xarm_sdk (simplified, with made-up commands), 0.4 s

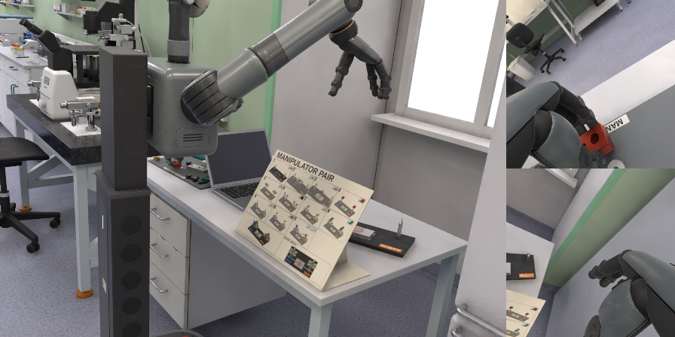R 337 -446 532, 0 0 -100, 98 -19 0, 96, tips 17 -13 122, 29 106 123, 6 107 125, -18 107 121. L 255 586 42, 0 -1 -100, 94 34 0, 26, tips 16 -27 123, 26 -69 124, 6 -69 124, -13 -40 59. Base. Camera -448 -1400 715, 46 83 -31, 89 -46 7
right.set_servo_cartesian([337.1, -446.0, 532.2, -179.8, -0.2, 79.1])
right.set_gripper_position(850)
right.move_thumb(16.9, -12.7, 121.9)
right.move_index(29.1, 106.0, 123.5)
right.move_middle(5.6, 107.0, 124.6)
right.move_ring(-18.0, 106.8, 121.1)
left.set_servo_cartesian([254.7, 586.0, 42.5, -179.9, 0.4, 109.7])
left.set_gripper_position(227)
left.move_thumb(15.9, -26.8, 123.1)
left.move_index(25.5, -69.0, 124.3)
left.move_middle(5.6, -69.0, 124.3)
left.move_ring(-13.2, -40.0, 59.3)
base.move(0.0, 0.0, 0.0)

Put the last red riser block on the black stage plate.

right.set_servo_cartesian([337.1, -446.7, 532.0, -179.8, -0.3, 79.1])
right.move_thumb(16.8, -12.7, 121.9)
right.move_index(29.1, 105.9, 123.5)
left.set_servo_cartesian([304.6, 580.2, 119.3, -179.7, 0.0, 139.7])
left.set_gripper_position(96)
left.move_thumb(20.1, -51.6, 114.6)
left.move_index(24.5, -56.0, 120.3)
left.move_middle(5.6, -55.5, 119.4)
left.move_ring(-13.3, -41.3, 57.4)
